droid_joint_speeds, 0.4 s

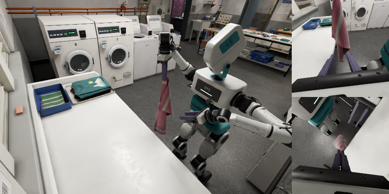R joints 140 27 -104 70 -44 112 -72, 421 -159 1263, -7 10 -99, 87 50 -1, 3. L joints 110 65 -103 130 -60 36 -24, 384 44 1070, 17 -80 -57, -98 -21 0, 50. Torso joints 350. Base. Camera 1037 528 1731, -47 -68 -57, -84 53 6

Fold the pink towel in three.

[0.04, -0.11, -0.13, -0.10, 0.08, 0.03, -0.65, 1.00, -0.02, 0.02, 0.04, -0.01, 0.08, 0.04, -0.09, 0.61, -0.002, 0.000, 0.000, 0.000]
